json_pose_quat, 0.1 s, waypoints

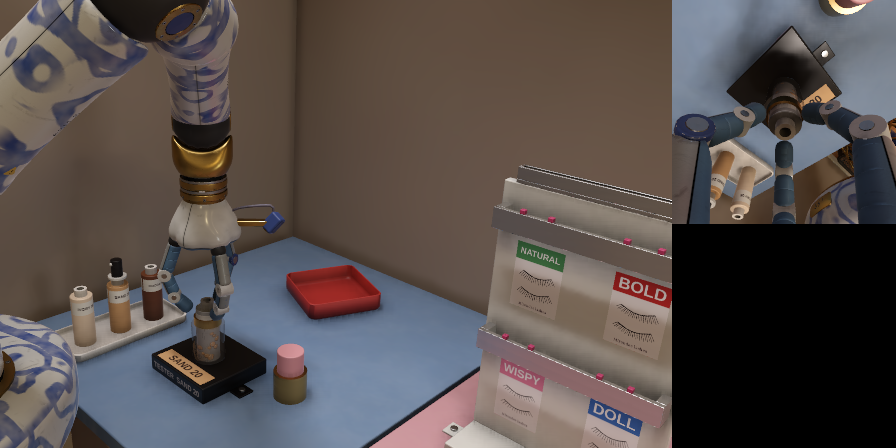R 387 -101 109, 0 0 -100, -100 -2 0, 38, tips 0 -27 147, 23 13 147, -23 14 147. Base. Camera -290 -610 543, 85 40 -35, 44 -90 4
{"arm": {"position": [0.387, -0.101, 0.109], "rotation": [0.000, -0.714, 0.700, -0.001], "gripper": 0.038, "thumb": [0.000, -0.027, 0.147], "index": [0.023, 0.013, 0.147], "middle": [-0.023, 0.014, 0.147]}, "base": [0.000, 0.000, 0.000]}

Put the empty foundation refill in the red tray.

{"arm": {"position": [0.387, -0.101, 0.103], "rotation": [0.000, -0.714, 0.700, -0.002], "gripper": 0.024, "thumb": [0.000, -0.020, 0.147], "index": [0.016, 0.009, 0.147], "middle": [-0.016, 0.010, 0.147]}, "base": [0.000, 0.000, 0.001]}
